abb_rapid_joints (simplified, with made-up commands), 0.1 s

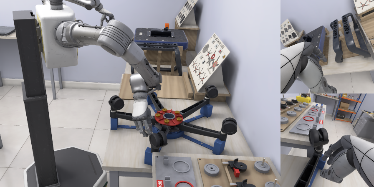R joints 74 99 -115 120 -124 82 5, 324 -601 906, 27 -25 -93, -66 -75 1, 22, tips 15 30 134, 27 69 136, 7 68 135, -11 43 71. L joints 106 119 -119 131 71 -43 40, 486 520 1093, 0 0 -100, -100 0 0, 53, tips 11 -4 134, 17 -98 136, 7 -47 80, -11 -44 71. Torso joints 761. Base. Camera -138 -1511 1620, 36 81 -46, 92 -39 4
T_ROB_R: MoveAbsJ [74.4,99.4,-114.8,119.6,-123.9,81.8,5.1], v10, fine, tool0;
T_ROB_R: g_MoveTo 22.4;
T_ROB_R: Set_thumb [15.2,30.1,134.3];
T_ROB_R: Set_index [27.1,69.5,136.2];
T_ROB_R: Set_middle [6.9,67.8,135.3];
T_ROB_R: Set_ring [-10.9,43.4,70.6];
T_ROB_L: MoveAbsJ [106.3,119.3,-118.8,130.6,70.8,-42.6,39.7], v10, fine, tool0;
T_ROB_L: g_MoveTo 52.7;
T_ROB_L: Set_thumb [10.9,-3.7,133.8];
T_ROB_L: Set_index [16.5,-97.8,135.6];
T_ROB_L: Set_middle [7.0,-47.4,80.0];
T_ROB_L: Set_ring [-10.6,-43.7,71.2];
Set_torso [761.3];
Set_base [0.0,0.0,0.0];

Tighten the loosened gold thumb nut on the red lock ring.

T_ROB_R: MoveAbsJ [75.6,101.1,-114.0,123.5,-129.8,79.8,-5.7], v200, fine, tool0;
T_ROB_R: g_MoveTo 30.3;
T_ROB_R: Set_thumb [14.5,27.7,134.4];
T_ROB_R: Set_index [26.5,74.1,136.0];
T_ROB_R: Set_middle [6.9,73.1,135.0];
T_ROB_R: Set_ring [-10.9,43.5,71.3];
T_ROB_L: g_MoveTo 53.0;
T_ROB_L: Set_thumb [10.4,-3.7,133.8];
T_ROB_L: Set_index [16.5,-97.6,135.6];
T_ROB_L: Set_middle [7.0,-47.4,80.1];
T_ROB_L: Set_ring [-10.6,-44.0,70.8];
